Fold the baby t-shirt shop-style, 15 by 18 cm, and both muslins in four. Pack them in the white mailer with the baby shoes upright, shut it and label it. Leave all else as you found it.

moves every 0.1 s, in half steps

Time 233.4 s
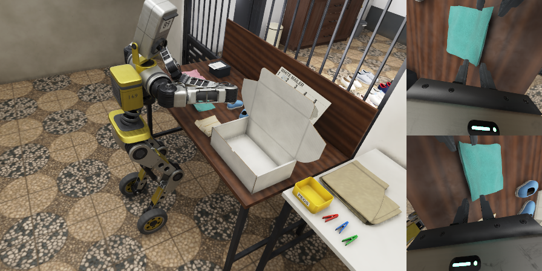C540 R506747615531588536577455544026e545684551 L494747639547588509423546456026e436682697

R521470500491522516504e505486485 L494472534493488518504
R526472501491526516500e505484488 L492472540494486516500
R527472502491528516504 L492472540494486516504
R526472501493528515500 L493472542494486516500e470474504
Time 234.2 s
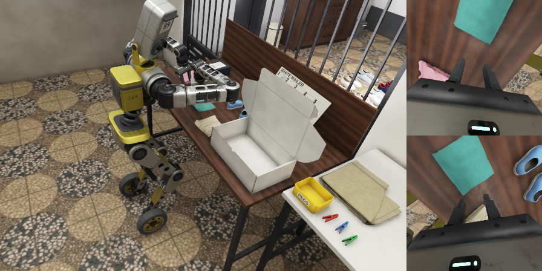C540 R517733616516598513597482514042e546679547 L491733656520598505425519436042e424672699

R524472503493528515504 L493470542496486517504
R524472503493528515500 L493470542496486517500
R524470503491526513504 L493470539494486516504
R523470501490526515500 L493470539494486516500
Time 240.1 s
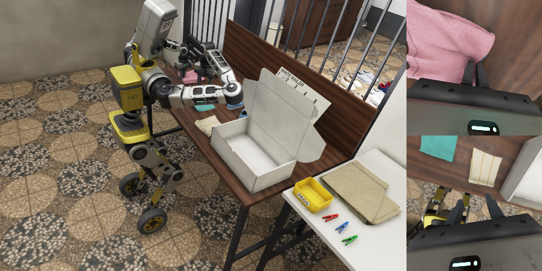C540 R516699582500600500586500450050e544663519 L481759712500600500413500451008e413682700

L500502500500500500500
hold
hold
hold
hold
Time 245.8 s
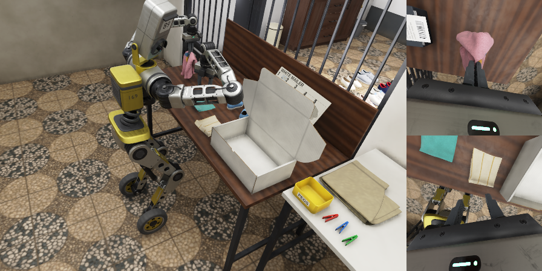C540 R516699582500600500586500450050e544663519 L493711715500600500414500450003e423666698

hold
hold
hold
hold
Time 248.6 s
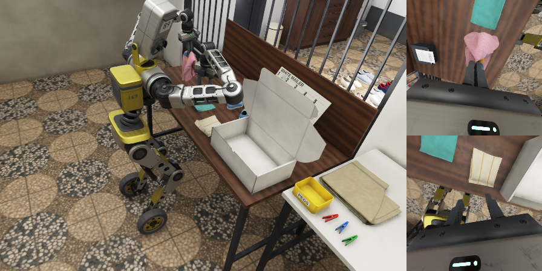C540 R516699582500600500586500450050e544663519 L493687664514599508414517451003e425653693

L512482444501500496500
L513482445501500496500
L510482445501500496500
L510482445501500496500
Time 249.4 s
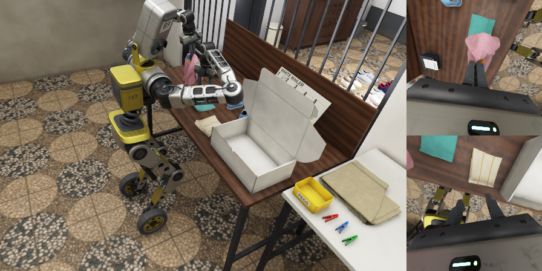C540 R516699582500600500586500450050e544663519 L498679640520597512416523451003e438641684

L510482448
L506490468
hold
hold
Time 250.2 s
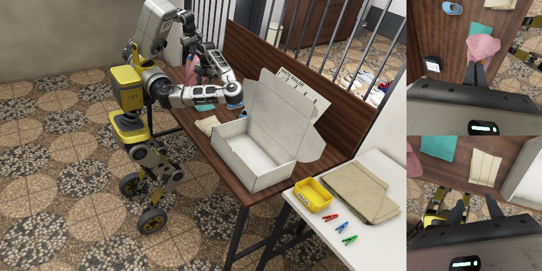C540 R516699582500600500586500450050e544663519 L500677633522597513416526452003e442638680

B498500493
B497500486
B496500479
L501498498 B494500472
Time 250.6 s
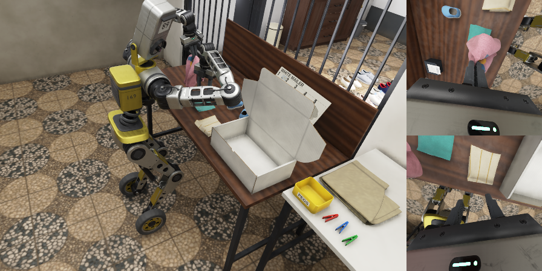C540 R515699578500600500584500446050e541663514 L501677630523597512414526455003e445638679

B492500466
B491500460
B490501454
R501500498 B489501448
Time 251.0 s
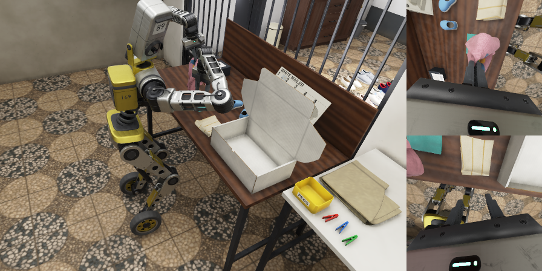C540 R512699567500600500577500436050e530663500 L504677619524597509410526466003e454638674

B488501443
R498500499 L500500497 B487501439
B486501435
B485501430
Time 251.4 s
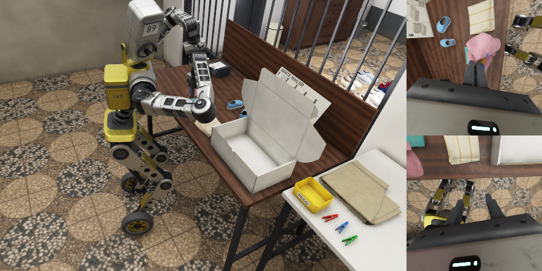C540 R505699550500600500564500423050e510663480 L507677602525597505405526483003e468638666

L500500500 B484501426
B483501424
L500500500500502500500 B482501422
B482501419
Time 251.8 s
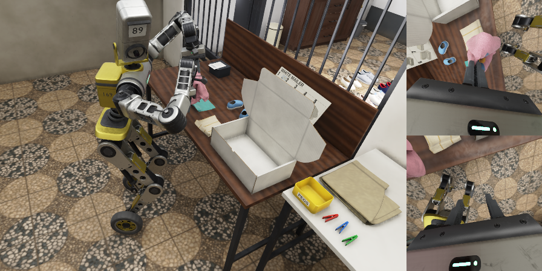C540 R493699533500600500547500412050e480663462 L506677584526597499403526502003e482638653

R498500499 B482501417
B482501417
B482502417
B482502417
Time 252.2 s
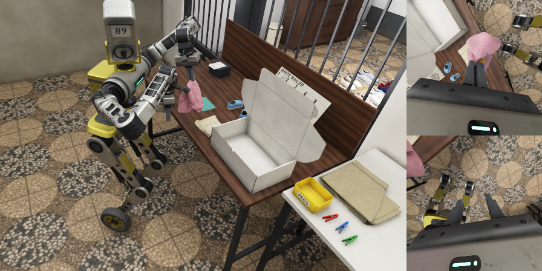C540 R474699516500600500524500403050e444664450 L499677562525597493407526527003e494638634

B482501417
B482501418
B483501421
B483501423
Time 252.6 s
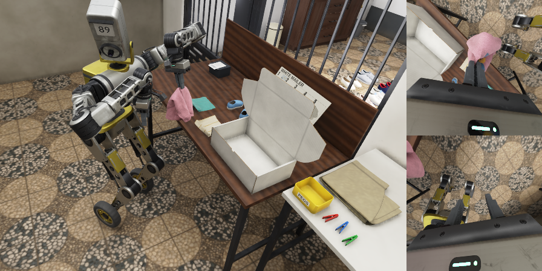C540 R451699504500600500499500400050e406664448 L488677542522597487417526550003e501638614

B484501426
B485501429
B485501433
B486501437
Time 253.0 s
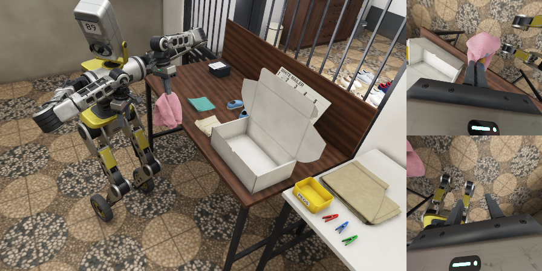C540 R430699499500600500476500403050e373664454 L474677528518597482430526567003e502638595

B487501442
R503500500 L502500501 B489501448
L502500501 B490501453
B491500458
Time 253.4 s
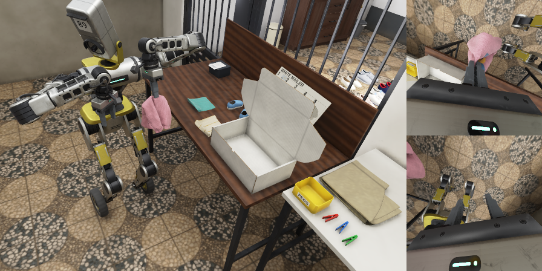C540 R413699498501600500460500408050e351663463 L461677520515597479443526578003e501638581

B492500464
B494500471
B495500478
B496500484
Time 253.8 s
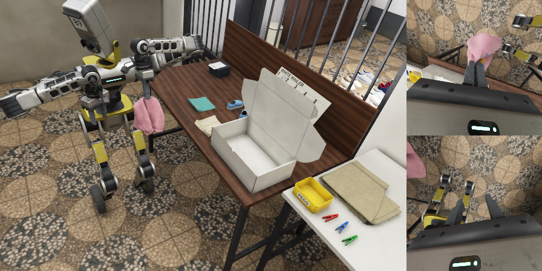C540 R402699499500600500450500413050e339664470 L452677515513597478452526584003e499638574

L502500501500498500500 B498500490
hold
R503500500 B506500500
B515500501
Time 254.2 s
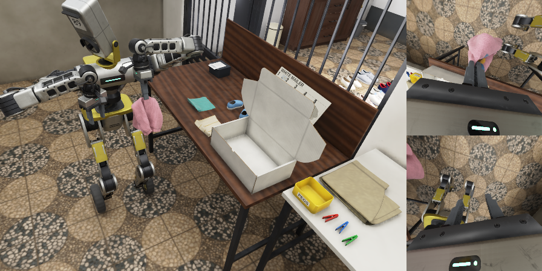C540 R400698499500600500449500414050e337663471 L451677515513597478452526584003e499638572

B524500500
B532500500
B540500500
B548500500
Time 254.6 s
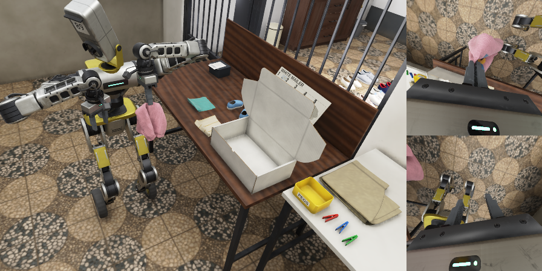C540 R407698488500600500449500414050e344663459 L458677503513597478452526584003e506638560

B554500500
B559500500
B563500500
B567500500
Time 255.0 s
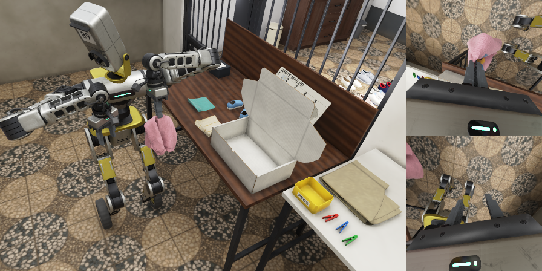C540 R419698469500600500449500414050e357663437 L469677484513597478452526584003e519638538

B568500500
B569500500
B568500500
B567500500
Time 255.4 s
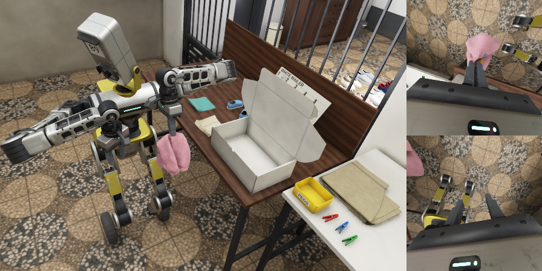C540 R436699439500600500449500414050e373663411 L487677455513597478452526584003e534638512

B564500500
B559500500
B554500500
B548500500
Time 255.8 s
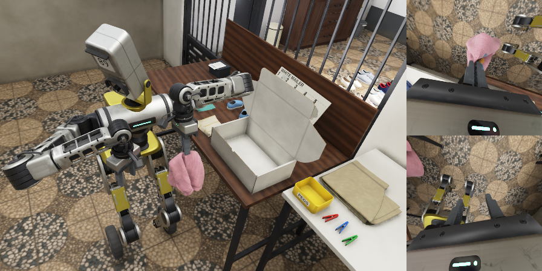C540 R448699419500600500449500414050e386663388 L499677434513597478452525584003e548638489

B541500500
B533500500
B525500500
B516500500
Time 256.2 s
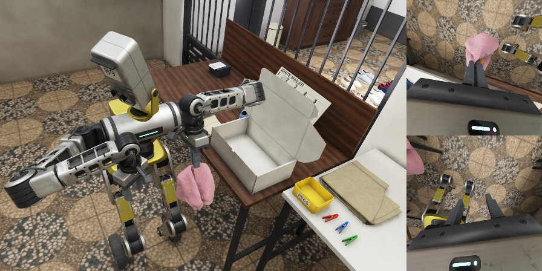C540 R457699404500600500449500414050e394663375 L508677420513597478452525584003e556638476

B507500500
B502500503
B501500508
B503500515
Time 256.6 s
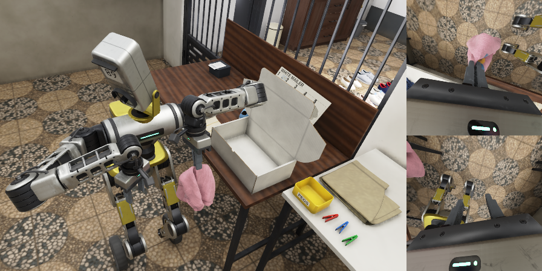C540 R459699402500600500449500414050e396663373 L510677418513597478452526584003e557638476

B506500522
B507500529
B508500535
B510500541
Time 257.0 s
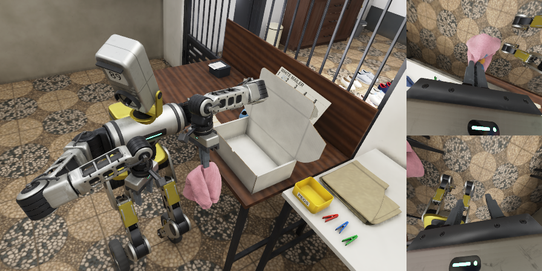C540 R468699401500600500457500410050e407663367 L517677421515597479445526579003e559638483

L502500501 B511501547
B512501553
R502500501 B513501558
B514501562
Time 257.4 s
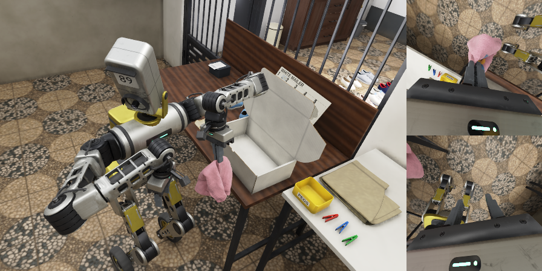C540 R484699401500600500472500404050e430663357 L529677429518597482433526569003e561638496

B515501567
B516501571
B516501574
B517501577
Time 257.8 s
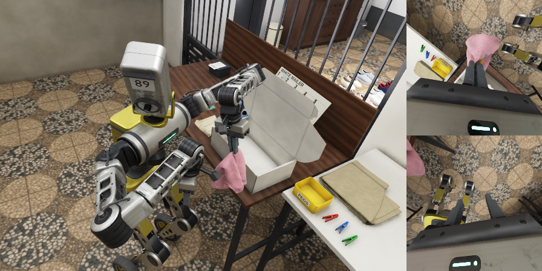C540 R505699405500600500493500400050e461663351 L543677441521597486420526554003e560638514

B518501580
R502500501 B518501581
B518501582
B519502583
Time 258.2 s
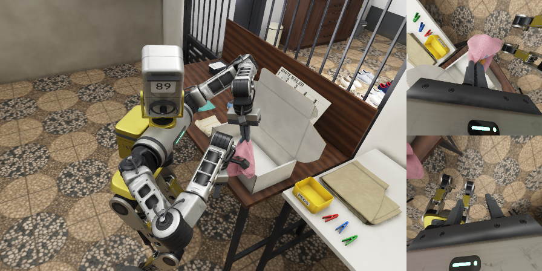C540 R528699415500600500518500402050e499663352 L556677460524597491409526532003e554638534

B519502584
L502500501 B519501583
B518501582
B518501581
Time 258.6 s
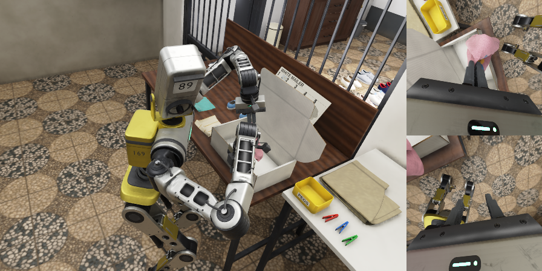C540 R546699429500600500539500408050e536663362 L563677479525597497404526511003e543638553

B518502579
B517502576
B516501572
B515501568
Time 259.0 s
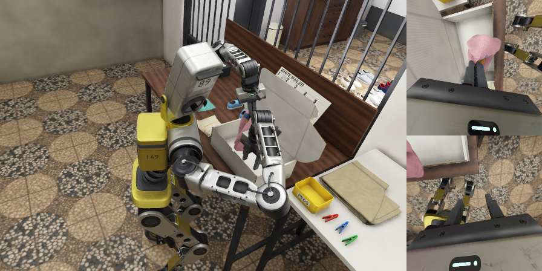C540 R561699448500600500560500420050e566663380 L566677500525597503404526488003e529638567

B514501564
B513501560
B512500556
B511500550
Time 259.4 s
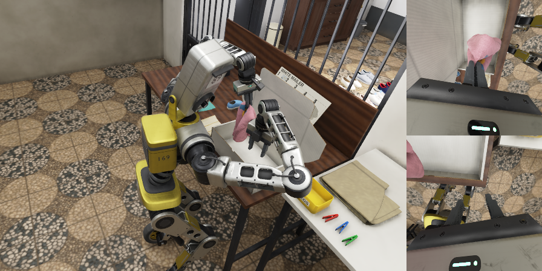C540 R570699465500600500574500433050e587663399 L564677518524597508408526470003e515638576

R500500497 B510500544
B509500538
B507500531
L500500497 B506500525
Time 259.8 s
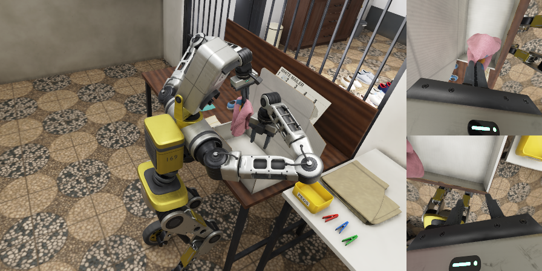C540 R574699477500600500582500443050e599663413 L561677529523597511413526458003e506638580

B504500518
B503500512
hold
hold
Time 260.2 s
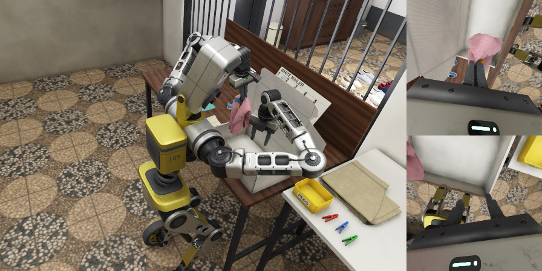C540 R575699482500600500585500448050e602663418 L560677533522597512415526454003e503638581

hold
hold
hold
hold
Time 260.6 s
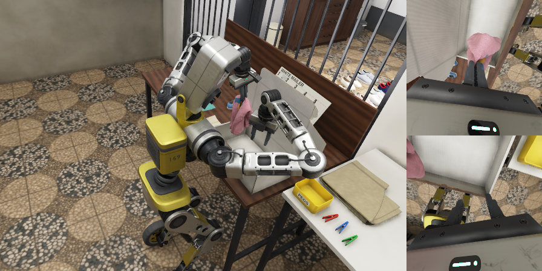C540 R575699482500600500585500447050e602663418 L560677532522597512415526454003e503638581

hold
hold
hold
hold
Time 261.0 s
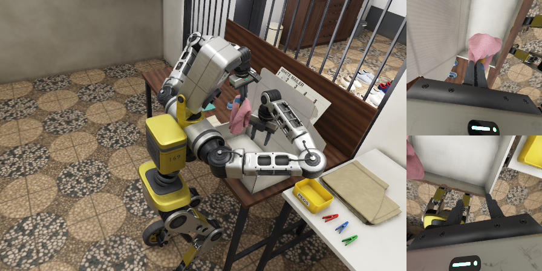C540 R575699482500600500585500447050e602663418 L560677532522597512415526454003e503638581

hold
hold
hold
hold
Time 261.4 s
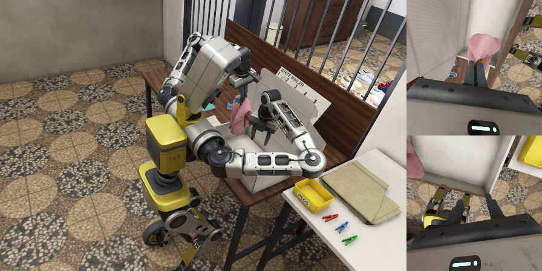C540 R575699482500600500585500447050e602663418 L560677532522597512415526454003e503638581

hold
hold
hold
hold
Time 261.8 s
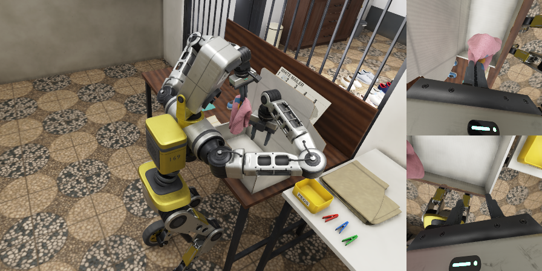C540 R575699482500600500585500447050e602663418 L560677532522597512415526454003e503638581

hold
hold
hold
hold
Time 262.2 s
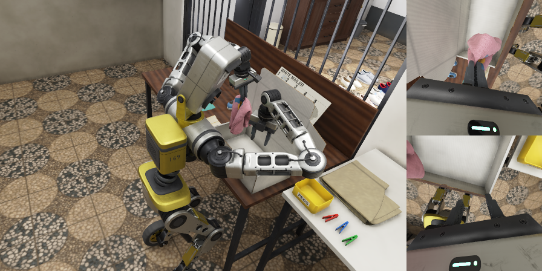C540 R575699482500600500585500447050e602663418 L560677532522597512415526454003e503638581

hold
hold
R515498489503492500500e494496474 L505502497497488500500
R529496475507482501503e486500449 L509504492494478500500
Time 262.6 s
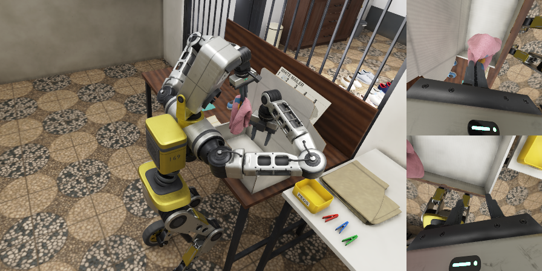C540 R575699482500600501585500448050e601663416 L560677532522597512416525453003e504638581

R536496470509478502500e486510443 L512504489494474500500
R535496472507480504504 L512504489494474500500
R534496473507480501500 L512504492493472499500
R534496473507480501506 L512504492493474499500
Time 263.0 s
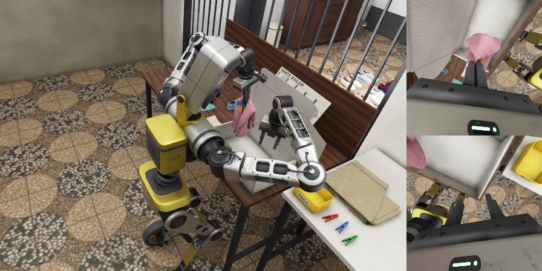C540 R584698475497600507593505464050e599666404 L563678530519597512429522434003e506637578

R535496472507480501500 L511504491493474499500
R535496472507478501500 L512504492493474499500
R535496472507478501500 L512504492494474500500
R534496473507480501500 L512504492494474500500
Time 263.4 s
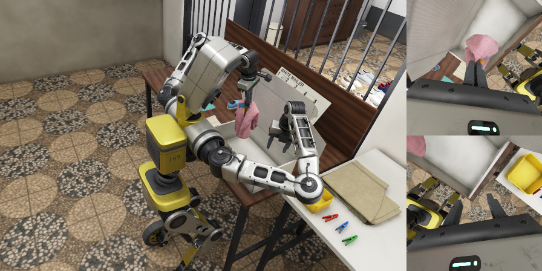C540 R590697469495599512597507478056e596671396 L565679529518598511441519421003e509636576

R534496473507480501500 L512504492493474499500
R534494473507480501504 L511506491493474499500e506490487
R535496472506480502500 L512506489494472500500
R532496472507480501503 L512504489494472500500
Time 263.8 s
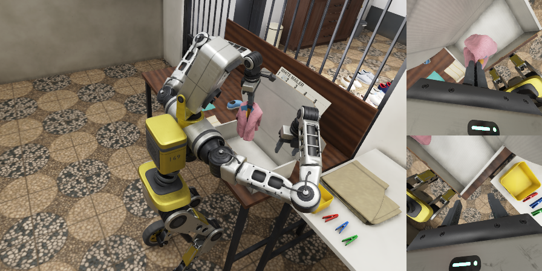C540 R598696464492598516599509494060e592673390 L568680527516598509459515410003e510634573

R527500478508480499500 L515506486492472501500
R520502483508480499500 L517510480487470502500
R517504486511480499500 L515512476487468502500
R516504485511482499505 L515512476489468504500
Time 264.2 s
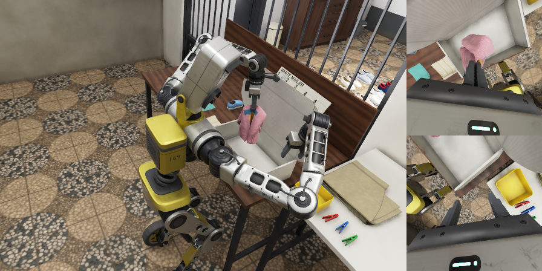C540 R603696459488597521599510510063e590675385 L571682523513599505480508402003e514635571

R516502485510482498500 L517510475487470502500
R516502485510482498503 L518512476487470502500
R515504486510482498500 L517512478487468502500e513500485
R516504485510482498503 L517510478487468502500e513498485
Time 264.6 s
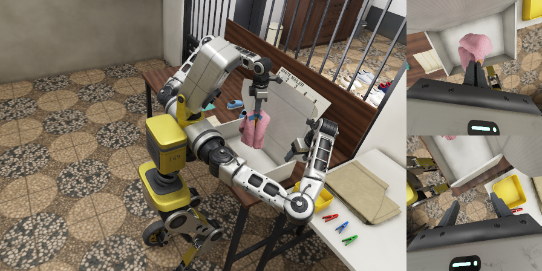C540 R607696456486595527597507524071e587677382 L575685518510600499504499400003e518635568

R516502485510482498500 L517510478487468502500e515500486
R517502486511482499503 L518512476486468504500
R517504486511482499500 L518510476486468504500
R516504485508482499503 L518510476489468504500
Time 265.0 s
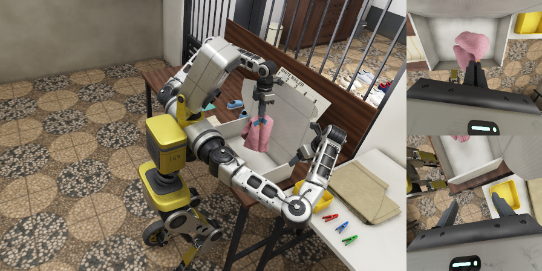C540 R611697452482593533592503540077e585678380 L579687512508599491531488406003e521636565

R514504483508482499500 L518510476489468504500
R515502486510482498500 L517512475487472502500
R509502492 L517518475492482501500
L516526472496494499500
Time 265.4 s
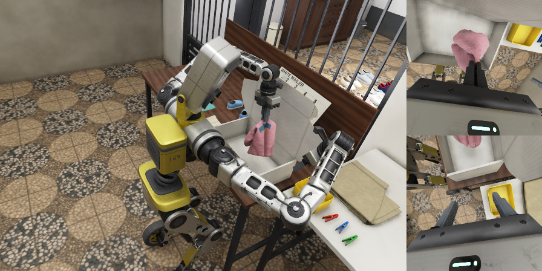C540 R614698449479591536587500550080e584679379 L583689507509598485549483414003e524637563

R500500500500500500500 L518528470497500497500e519506482
L518528470497500497500e516506482
L516528472497500497500
L516528472497500497500
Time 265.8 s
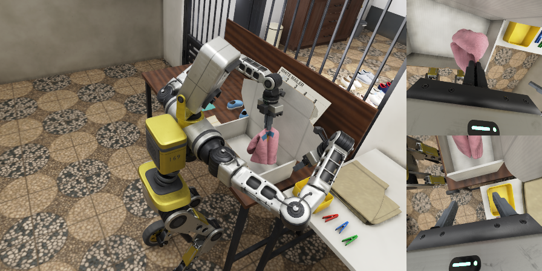C540 R614698449479591536587500550080e584679379 L587697500510598483550480416003e528640559

L518528470497500497500
L516528469496502499500
L518528470496500499500
L515526473497500497500
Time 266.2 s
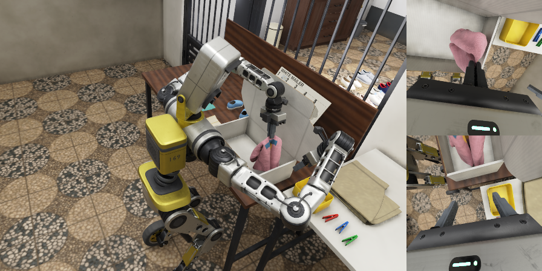C540 R614698449479591536587500550080e584679379 L591703494511597480549477416003e533643555

L509516484
L502506494498500499500
L500500500
hold
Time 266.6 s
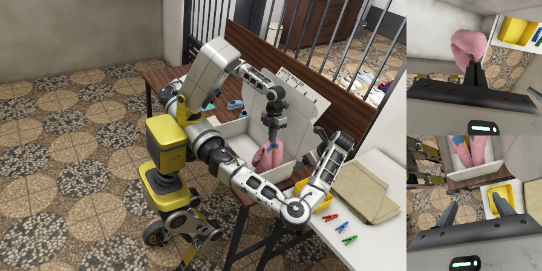C540 R614698449479591536587500550080e584679379 L592705491512597479549476416003e534645554

hold
hold
hold
hold
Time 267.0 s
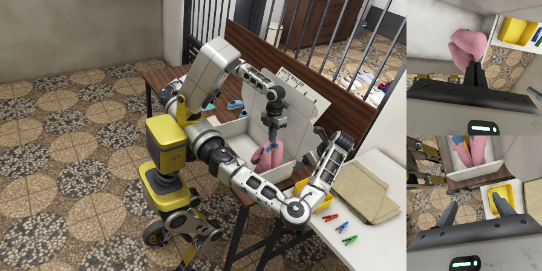C540 R614698449479591536587500550080e584679379 L592705491512597479549475416003e534644554

hold
hold
hold
hold
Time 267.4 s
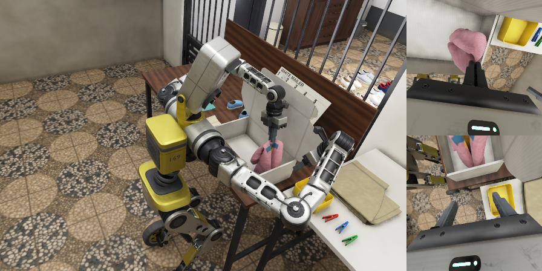C540 R614698449479591536587500550080e584679379 L592705491512597479549475416003e534644554

hold
hold
hold
hold
